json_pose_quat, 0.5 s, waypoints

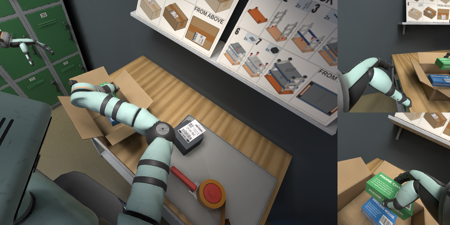R 486 194 173, 19 36 -91, 95 -29 8, 47, tips 13 12 105, 18 72 106, 3 71 105. L 456 525 228, -1 -71 -71, -100 2 0, 81, tips 13 10 103, 18 -89 104, 3 -90 105. Base. Camera 144 -237 793, 54 20 -82, 49 -86 11
{"right": {"position": [0.486, 0.194, 0.173], "rotation": [0.091, -0.779, -0.591, -0.188], "gripper": 0.047, "thumb": [0.013, 0.012, 0.105], "index": [0.018, 0.072, 0.106], "middle": [0.003, 0.071, 0.105]}, "left": {"position": [0.456, 0.525, 0.228], "rotation": [0.271, 0.648, -0.660, 0.269], "gripper": 0.081, "thumb": [0.013, 0.010, 0.103], "index": [0.018, -0.089, 0.104], "middle": [0.003, -0.090, 0.105]}, "base": [0.000, 0.000, 0.000]}

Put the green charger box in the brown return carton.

{"right": {"position": [0.485, 0.194, 0.091], "rotation": [0.089, -0.783, -0.586, -0.188], "gripper": 0.032, "thumb": [0.015, 0.048, 0.093], "index": [0.017, 0.048, 0.102], "middle": [0.004, 0.056, 0.102]}, "left": {"middle": [0.003, -0.089, 0.105]}}
